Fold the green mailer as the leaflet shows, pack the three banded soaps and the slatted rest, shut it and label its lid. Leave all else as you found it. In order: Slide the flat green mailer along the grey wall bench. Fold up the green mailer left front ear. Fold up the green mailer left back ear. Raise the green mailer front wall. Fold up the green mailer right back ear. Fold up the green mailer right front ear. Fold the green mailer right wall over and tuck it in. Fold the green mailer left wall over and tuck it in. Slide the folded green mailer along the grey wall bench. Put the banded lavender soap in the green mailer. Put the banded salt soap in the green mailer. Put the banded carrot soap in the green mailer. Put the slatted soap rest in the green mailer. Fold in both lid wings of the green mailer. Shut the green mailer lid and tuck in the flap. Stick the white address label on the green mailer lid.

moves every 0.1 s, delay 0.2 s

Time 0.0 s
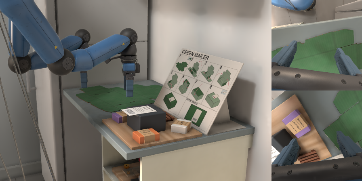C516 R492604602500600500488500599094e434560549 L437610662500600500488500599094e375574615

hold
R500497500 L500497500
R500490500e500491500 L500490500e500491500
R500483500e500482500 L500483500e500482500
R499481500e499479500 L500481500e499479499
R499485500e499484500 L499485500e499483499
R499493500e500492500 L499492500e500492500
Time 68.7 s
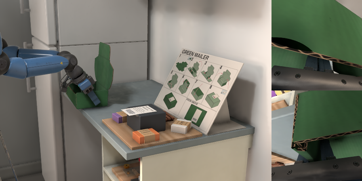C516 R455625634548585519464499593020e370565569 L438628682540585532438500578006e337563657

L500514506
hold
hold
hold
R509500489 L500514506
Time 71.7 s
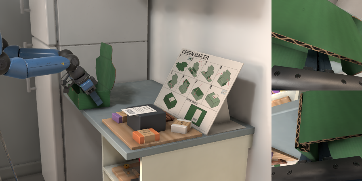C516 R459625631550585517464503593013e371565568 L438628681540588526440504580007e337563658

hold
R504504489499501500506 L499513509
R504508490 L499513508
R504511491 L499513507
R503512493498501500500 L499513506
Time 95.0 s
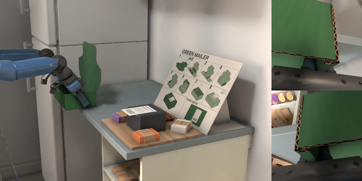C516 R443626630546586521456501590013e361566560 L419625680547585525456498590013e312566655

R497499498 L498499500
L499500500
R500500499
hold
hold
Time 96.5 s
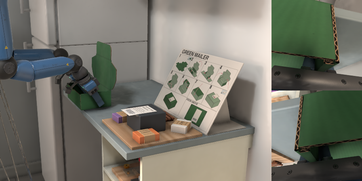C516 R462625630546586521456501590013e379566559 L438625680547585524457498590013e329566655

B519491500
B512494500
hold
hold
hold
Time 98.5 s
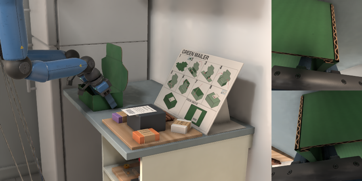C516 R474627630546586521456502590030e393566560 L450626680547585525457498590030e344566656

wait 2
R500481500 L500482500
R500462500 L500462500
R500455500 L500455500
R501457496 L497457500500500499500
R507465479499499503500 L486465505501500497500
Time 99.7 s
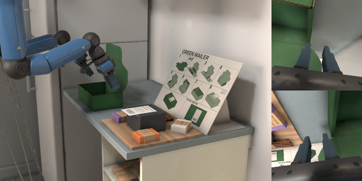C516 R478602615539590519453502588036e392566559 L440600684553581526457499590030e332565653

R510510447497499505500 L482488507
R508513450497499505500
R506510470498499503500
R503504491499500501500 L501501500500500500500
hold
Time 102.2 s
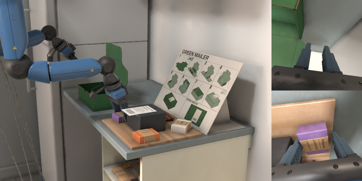C516 R488625586527595515450500587072e394566559 L429593688558577528457500590030e320562648

hold
hold
R500500499500500500493
R500500500500500500504
R500500500
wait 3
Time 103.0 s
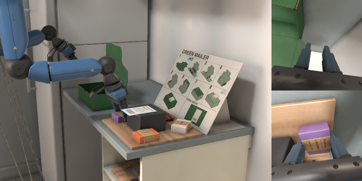C516 R488625586527595515450500587058e394566559 L429593688558577528457500590030e320562648

R500477500500500500492
R500454500
R500448500
R498453504
R492469519500501500500
R485487536500502500500
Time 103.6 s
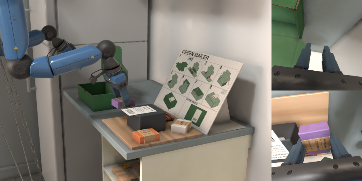C516 R488607586527595515450500587058e395566559 L429593688558577528457500590030e320562648

R479496550500502500500
R475498558500502500500
R475499557
R476499553501501500500
R477500552
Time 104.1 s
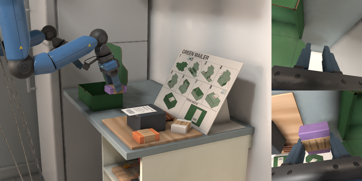C516 R477601611528595513453501588058e396566561 L429593688558577528457500590030e320562648

R477501553501501501500
R477501552
R477501551500501500500
R477502549
R478503546501501500500
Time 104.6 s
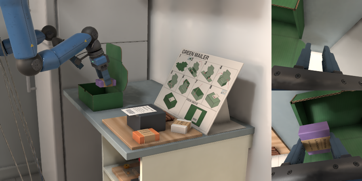C516 R464602639528595513455501589058e400565569 L429593688558577528457500590030e320562648

R480509542
R483513535
R490509520
hold
hold
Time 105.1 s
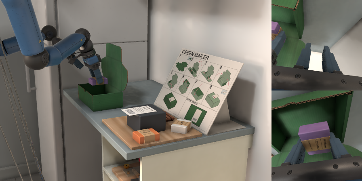C516 R454606662528595513456501590058e403562582 L429593688558577528457500590030e320562648

R501500499
hold
R500503500
R500521500
R500540500
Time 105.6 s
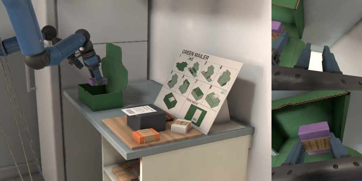C516 R454607663528595514456500590058e403562583 L429593688558577528457500590030e320562648

R500541500
R500531499
R500521499
R500514500500500500510
R500507500500500500509
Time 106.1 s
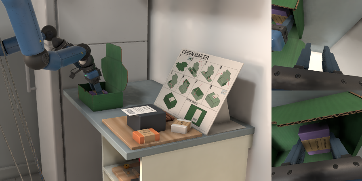C516 R454625663528595513456500590058e403562583 L429593688558577528457500590030e320562648

hold
hold
hold
hold
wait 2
R500481500
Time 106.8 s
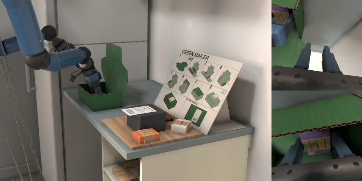C516 R454627663528595513456500590067e403562583 L429593688558577528457500590030e320562648

R500463500
R500457500
R501459496500502500500
R512471477500507500500
R523484456499512500500
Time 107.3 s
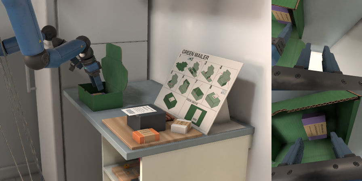C516 R454612662528595514457500590067e403562582 L429593688558577528457500590030e320562648

R529490447499514500500
R531491446500514500500
R532492447500515500500
R533493449500515500500
R533495450499515500500
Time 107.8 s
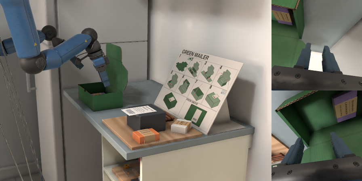C516 R467603638530595507478499598067e402565573 L429593688558577528457500590030e320562648

R534496451499514500527
R534498451499513500500
R535500452500512500500
R537501453500511499500
R539501455499510499500
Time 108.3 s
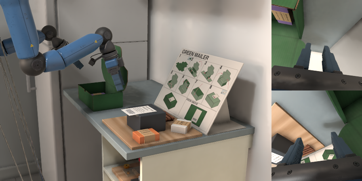C516 R486601611530595499505500600076e404565568 L429593688558577528457500590030e320562648

R542501457499509500500
R544502458499509500500
R545502460500509499500
R547503461500510499500
R549504462499510500500
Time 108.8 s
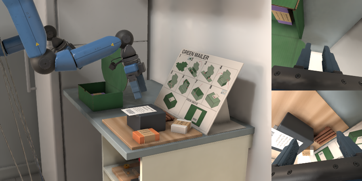C516 R508602586530595493523500597094e415563567 L429593688558577528457500590030e320562648

R550505463499509500500
R552506464500509499500
R549507467500508499500
R530504480500505500500
hold
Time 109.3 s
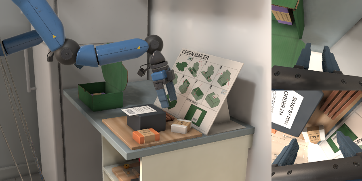C516 R536605566528595488540500592094e437554564 L429593688558577528457500590030e320562648

hold
R499499501
R501503499500500499500
R507521494
R512539489500499500500
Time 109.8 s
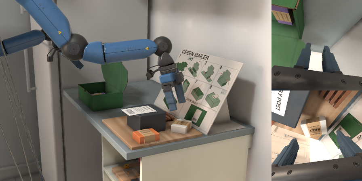C516 R540606563528595487542500591094e445549563 L429593688558577528457500590030e320562648

R509544492
R504538497
R500522500
hold
hold
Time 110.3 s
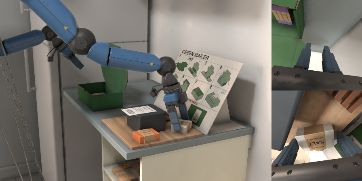C516 R544625559528595487542500591094e451544562 L429593688558577528457500590030e320562648

R499499500500500500480
hold
hold
hold
R500500500
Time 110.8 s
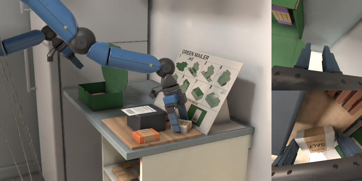C516 R544625559528595487542500591094e452544562 L429593688558577528457500590030e320562648

hold
hold
R500500500500500500492
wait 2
R500476500
R500453500
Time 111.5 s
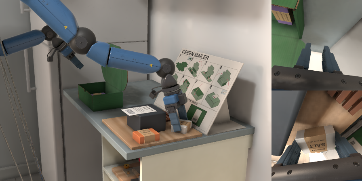C516 R544625559528595487542500591079e452543562 L429593688558577528457500590030e320562648

R499448501500499500500
R497455501500498500500
R489470505500496500500
R480487510500493500500
R467497517500492500500
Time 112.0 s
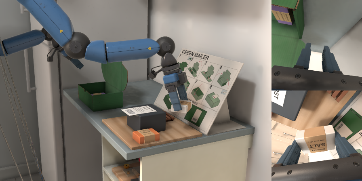C516 R543603560529595488539500592079e447548562 L429593688558577528457500590030e320562648

R455498523500492500500
R445498530500492500500
R439498535500492500500
R436499539500492501500
R435500542500492501500
